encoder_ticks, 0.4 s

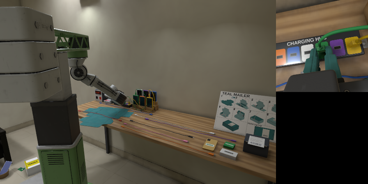R joints 76 51 -102 100 10 -72 73, 881 -259 53, 54 -39 -75, -59 -81 0, 15. Torso joints 438. Base. Camera -970 -421 626, 97 0 -25, 0 -100 -3
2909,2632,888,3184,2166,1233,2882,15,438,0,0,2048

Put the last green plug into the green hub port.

2905,2636,894,3185,2189,1225,2873,30,438,0,0,2048
